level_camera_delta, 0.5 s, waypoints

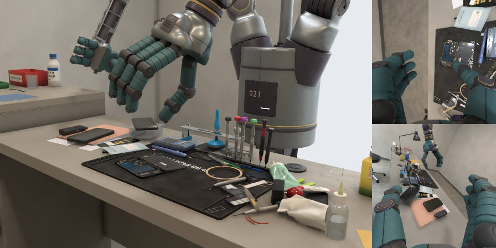R -291 96 1388, 35 7 -94, -85 -39 -35, 202, tips 0 -119 232, 37 116 235, 0 116 235, -37 116 235. L -89 154 865, -51 85 -7, 58 41 71, 120, tips 0 76 232, 37 -72 235, 0 -73 235, -37 -73 235. Camera 333, 0 23 97, 100 -2 0

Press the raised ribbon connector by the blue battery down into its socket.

R500500500500500500500 L434559512476507476501t500500500i500499500m500499500r500499500
